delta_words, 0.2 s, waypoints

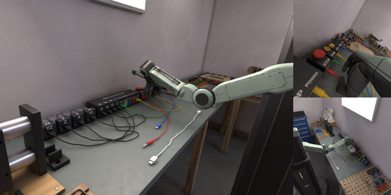R 60 382 1104, -6 99 12, 57 -7 82, 8, tips 22 37 129, 24 76 130, 8 52 89, -14 48 79. Base. Camera 425, 3 33 94, 100 -9 0

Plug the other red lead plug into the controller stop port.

R right 3 up 2 near 26 ccw 6 close 1t500501500i500500500m500500500r500500500 B500500500
